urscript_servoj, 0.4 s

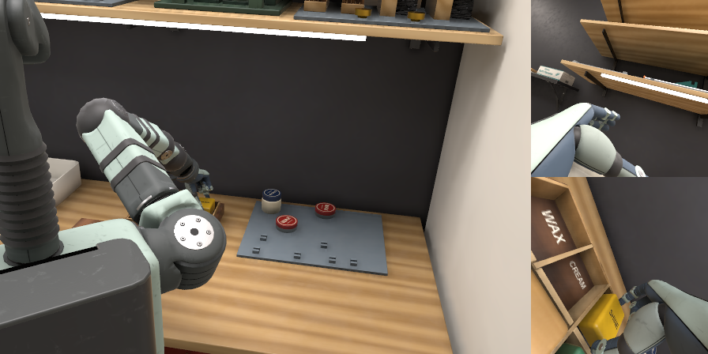R joints 120 -13 -44 92 -8 -12 30, 543 -451 855, -23 -28 -93, 78 -63 0, 39, tips 13 4 104, 12 74 105, 6 37 53, -8 36 47. L joints 143 63 41 111 -17 -3 -4, 541 141 1187, 17 -97 -14, -91 -10 -41, 81, tips 13 10 103, 18 -89 104, 3 -89 105, -11 -90 102. Torso joints 628. Base. Camera -529 33 1496, 76 -48 -43, -52 -86 4
servoj([2.0861, -0.2308, -0.7633, 1.6100, -0.1469, -0.2128, 0.5239]) # right
rq_move(132) # right
set_thumb([0.013, 0.004, 0.104]) # right
set_index([0.012, 0.074, 0.105]) # right
set_middle([0.006, 0.037, 0.053]) # right
set_ring([-0.008, 0.036, 0.047]) # right
servoj([2.4902, 1.0920, 0.7198, 1.9410, -0.2983, -0.0532, -0.0683]) # left
rq_move(0) # left
set_thumb([0.013, 0.010, 0.103]) # left
set_index([0.018, -0.089, 0.104]) # left
set_middle([0.003, -0.089, 0.105]) # left
set_ring([-0.011, -0.090, 0.102]) # left
set_torso([0.628])
set_base([0.000, 0.000, 0.0000])

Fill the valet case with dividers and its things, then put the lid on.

servoj([2.1130, -0.2395, -0.7707, 1.6269, -0.1556, -0.2118, 0.5082]) # right
rq_move(116) # right
set_thumb([0.013, 0.001, 0.104]) # right
set_index([0.012, 0.077, 0.105]) # right
set_middle([0.006, 0.036, 0.058]) # right
set_ring([-0.008, 0.035, 0.051]) # right
servoj([2.4912, 1.0931, 0.7196, 1.9421, -0.2976, -0.0533, -0.0686]) # left
set_base([0.000, 0.000, 0.0002])
